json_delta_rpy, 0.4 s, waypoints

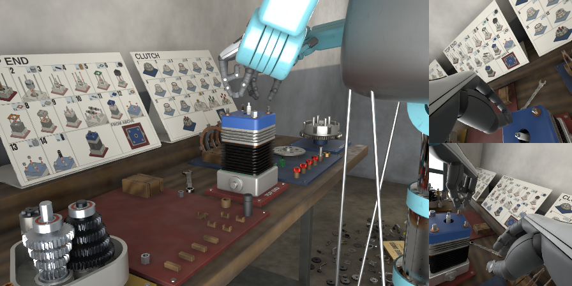R 515 -29 210, -32 39 -86, 52 84 19, 21, tips 15 29 125, 21 65 125, 4 65 125. L 437 126 237, -1 0 -100, -69 -72 1, 0, tips 15 -37 124, 16 -59 125, 7 -45 63. Base. Camera -312 704 340, 80 -55 -23, -57 -82 -1

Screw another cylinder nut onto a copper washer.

{"right": {"position": {"x": 0.0, "y": 0.1, "z": 0.0}, "rotation": {"roll": 0.0, "pitch": 0.0, "yaw": 0.1}, "thumb": {"thumb_x": 0.5, "thumb_y": 0.6, "thumb_z": -0.3}, "index": {"index_x": 0.0, "index_y": 0.1, "index_z": 0.0}, "middle": {"middle_x": 0.0, "middle_y": 0.2, "middle_z": 0.1}}, "left": {"position": {"x": 21.0, "y": -36.4, "z": -18.0}, "rotation": {"roll": 0.1, "pitch": -0.4, "yaw": 5.8}, "thumb": {"thumb_x": 0.9, "thumb_y": -11.8, "thumb_z": -3.7}, "index": {"index_x": 1.8, "index_y": 12.7, "index_z": -4.5}, "middle": {"middle_x": -0.1, "middle_y": 0.5, "middle_z": 0.5}}, "base": {"forward": -0.7, "left": 0.4, "turn_left": 0.0}}
